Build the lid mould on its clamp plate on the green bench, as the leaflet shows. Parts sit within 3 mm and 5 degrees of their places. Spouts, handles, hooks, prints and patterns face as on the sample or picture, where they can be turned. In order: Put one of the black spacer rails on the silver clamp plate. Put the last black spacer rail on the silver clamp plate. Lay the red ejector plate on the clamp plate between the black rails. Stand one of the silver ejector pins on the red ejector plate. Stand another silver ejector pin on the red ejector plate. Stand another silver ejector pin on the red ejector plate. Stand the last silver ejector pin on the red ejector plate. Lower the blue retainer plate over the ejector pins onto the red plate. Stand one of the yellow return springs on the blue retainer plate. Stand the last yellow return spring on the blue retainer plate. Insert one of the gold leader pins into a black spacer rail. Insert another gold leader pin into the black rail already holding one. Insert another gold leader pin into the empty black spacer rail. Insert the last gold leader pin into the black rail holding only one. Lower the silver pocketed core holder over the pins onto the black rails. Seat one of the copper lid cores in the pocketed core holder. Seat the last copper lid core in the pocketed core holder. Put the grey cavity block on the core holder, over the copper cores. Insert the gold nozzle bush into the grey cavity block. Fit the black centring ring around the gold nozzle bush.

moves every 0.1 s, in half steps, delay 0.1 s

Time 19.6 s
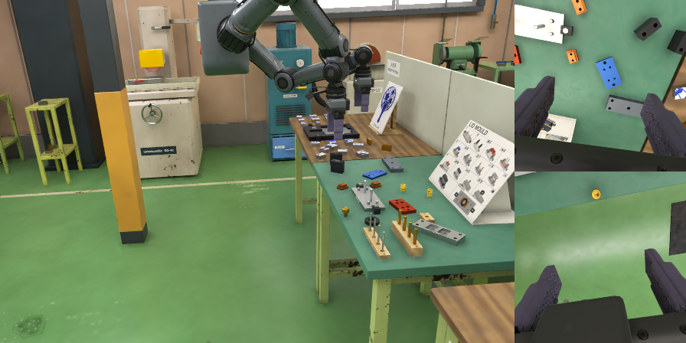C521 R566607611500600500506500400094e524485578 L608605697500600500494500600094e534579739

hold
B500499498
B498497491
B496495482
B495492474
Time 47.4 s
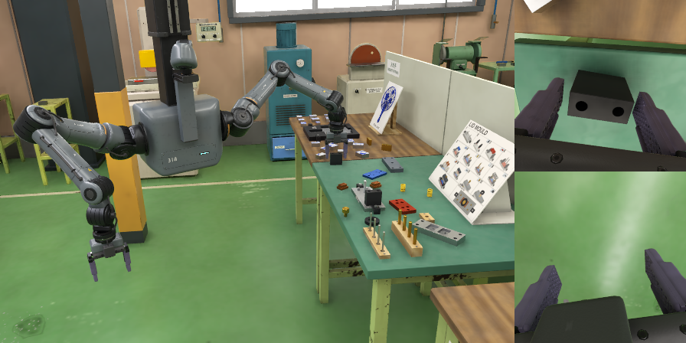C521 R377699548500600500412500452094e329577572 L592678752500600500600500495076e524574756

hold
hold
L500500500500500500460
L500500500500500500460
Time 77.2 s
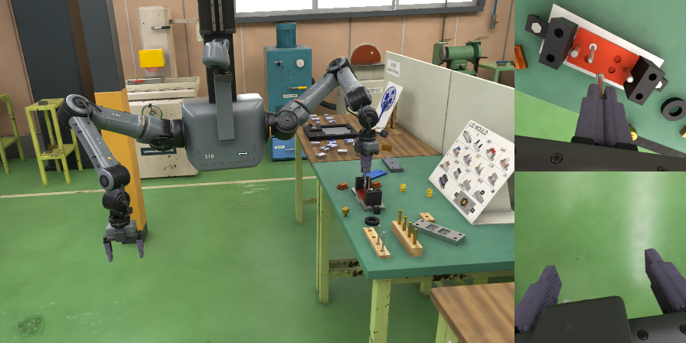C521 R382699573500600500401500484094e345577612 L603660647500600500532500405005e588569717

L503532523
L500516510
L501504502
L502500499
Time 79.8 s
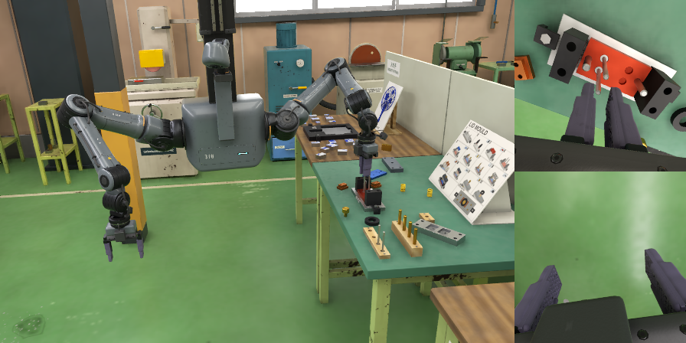C521 R382699573500600500401500484094e345577612 L603658645500600500532500405016e587569717

L494482431e524484437
L490488413500500500508e524476417
L490496403e532490408
L490498401500500500500e533504407
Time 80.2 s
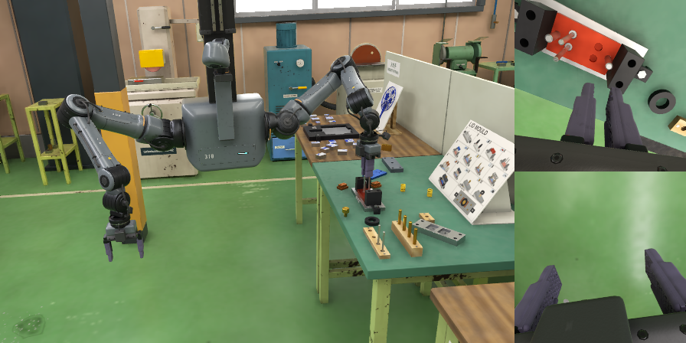C521 R382699573500600500401500484094e345577612 L602656629500600500532500405016e593566700

L490500401e526504405
L490502401e515498404
L490504401e504490402
L490506401e491486402
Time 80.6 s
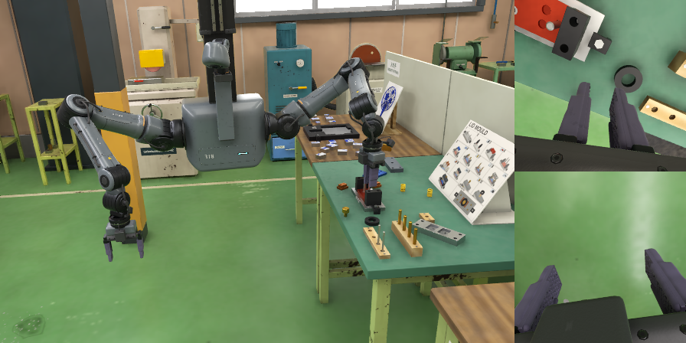C521 R382699573500600500401500484094e345577612 L599656607500600501532500405024e597565679

L492506399
L490506401
L490506401
L490508401
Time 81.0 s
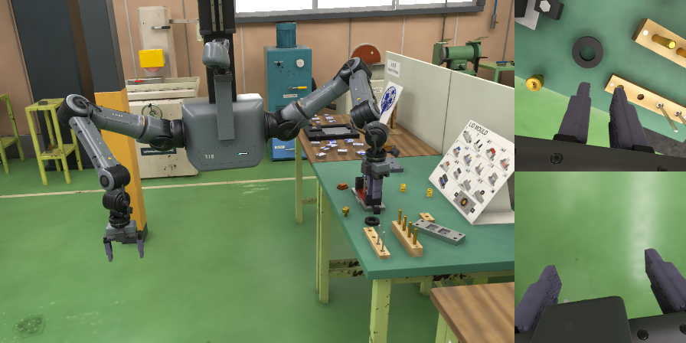C521 R382699573500600500401500484094e345577612 L597658582500600501532501405024e592563656

L489508399e478520408
L490506401e484536413
L491506412e481536421
L493506424e476532432
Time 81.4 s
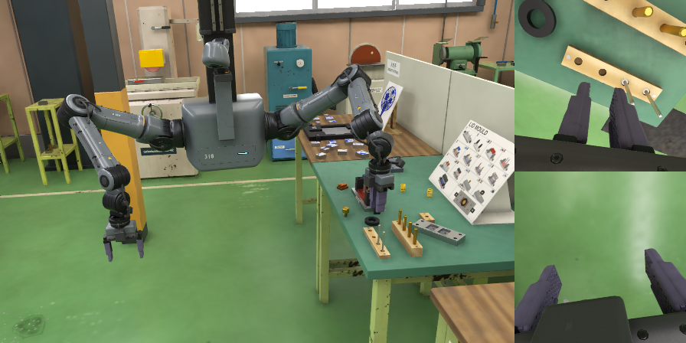C521 R382699573500600500401500484094e345577612 L595659564500600501532500405024e587569636

L496504447
L496502470
L499502486
hold
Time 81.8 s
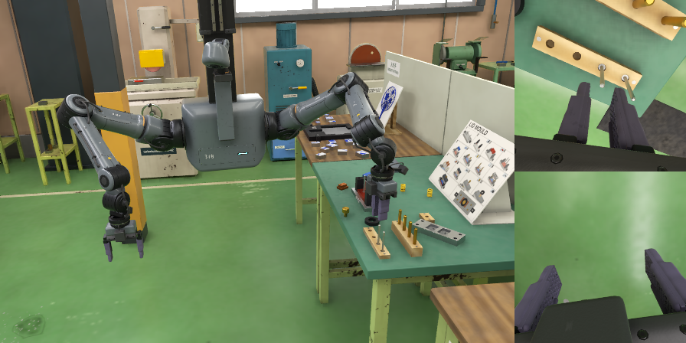C521 R382699573500600500401500484094e345577612 L594660555500600500532500405024e583572629

hold
hold
L500514500
L500530500
L500542500
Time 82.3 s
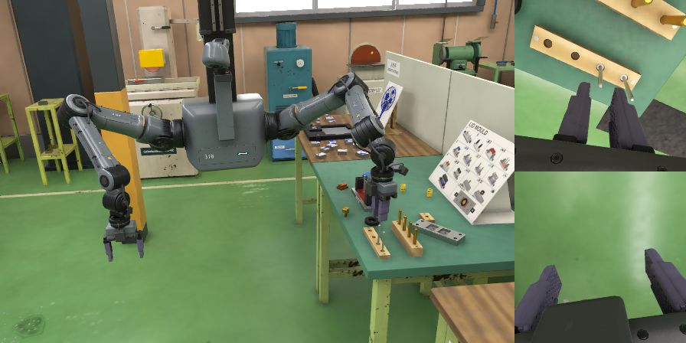C521 R382699573500600500401500484094e345577612 L594663555500600500532500405024e584573628

L502546499
L503536500
L501520502
L500508500
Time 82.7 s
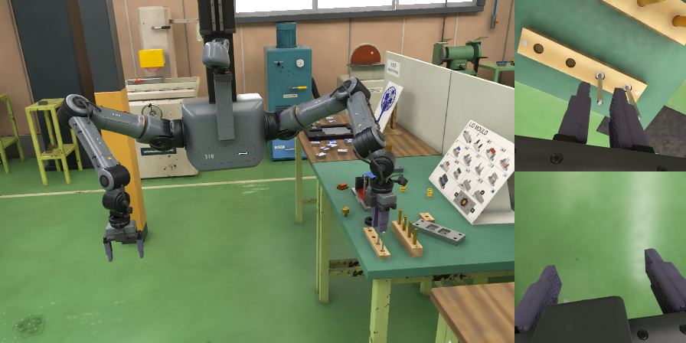C521 R382699573500600500401500484094e345577612 L594670555500600500532500405024e585576627

hold
hold
L500498500500500500476
hold
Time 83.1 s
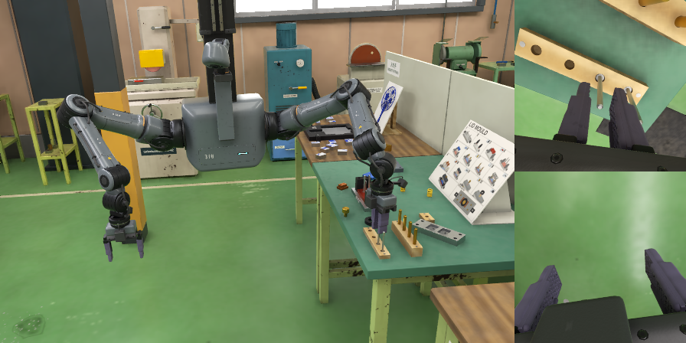C521 R382699573500600500401500484094e345577612 L594671555500600500532500405024e585577627

L500500500
hold
hold
hold
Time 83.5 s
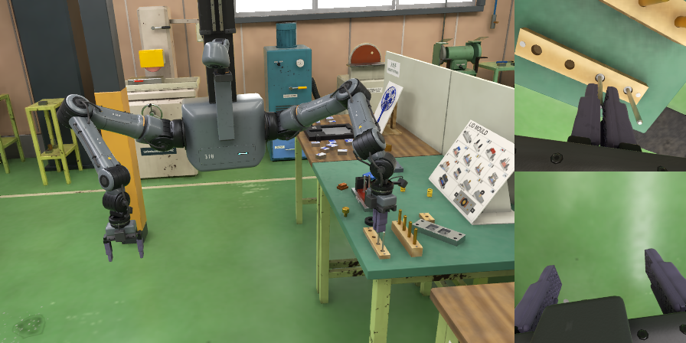C521 R382699573500600500401500484094e345577612 L594671555500600500532500405005e585577627

L500498500
L500490500
L500478503
L502472512
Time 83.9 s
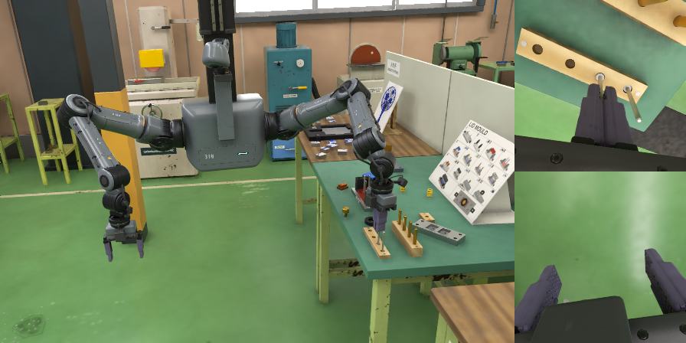C521 R382699573500600500401500484094e345577612 L594668555500600500532500405005e585575628

L504468525
L509470547
L514470568
L516470587
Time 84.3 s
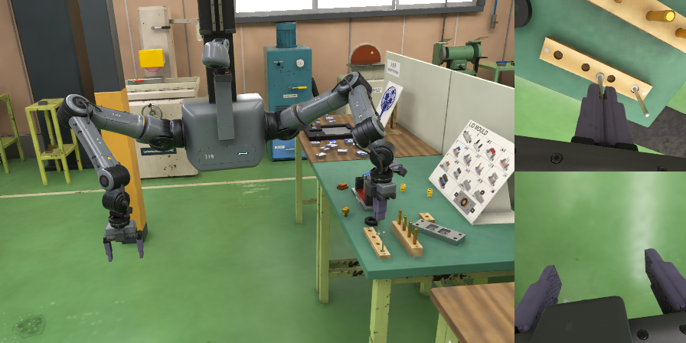C521 R382699573500600500401500484094e345577612 L597661568500600500532500405005e589571638

L519470598
L520472602e534488601
L517472602e520482599
L517474602e503470597
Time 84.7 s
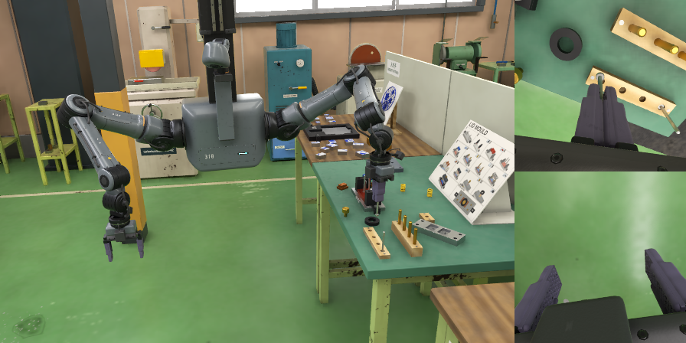C521 R382699573500600500401500484094e345577612 L600655587500600499532499405005e597568660

L518476603e494470599
L520478602e488472597
L518482600e488484597
L518486600e484488595
